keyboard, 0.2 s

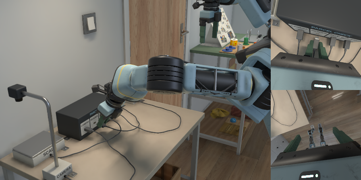R 321 299 1333, 0 100 0, 63 0 78, 110. L -143 577 1067, -42 86 27, 54 0 84, 18. Base. Camera 628, -1 38 93, 100 2 0

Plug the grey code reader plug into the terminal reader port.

L> a4 w4 x18
